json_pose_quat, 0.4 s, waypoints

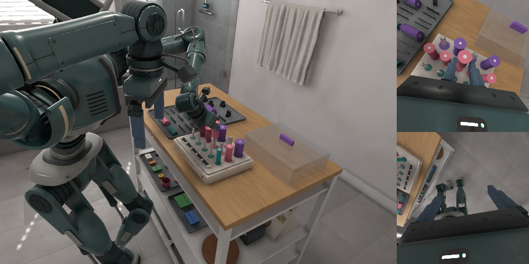R 349 -227 379, 0 0 -100, 0 -100 0, 110. L 450 190 154, 40 58 -71, 82 -57 0, 28. Base. Camera 518 -667 662, -12 84 -53, 98 18 5
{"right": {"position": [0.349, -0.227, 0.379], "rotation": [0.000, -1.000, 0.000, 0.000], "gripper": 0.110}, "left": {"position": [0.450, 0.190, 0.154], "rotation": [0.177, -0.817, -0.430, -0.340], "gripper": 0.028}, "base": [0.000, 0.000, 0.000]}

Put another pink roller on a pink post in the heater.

{"left": {"position": [0.449, 0.190, 0.115], "rotation": [0.182, -0.816, -0.428, -0.343], "gripper": 0.000}}
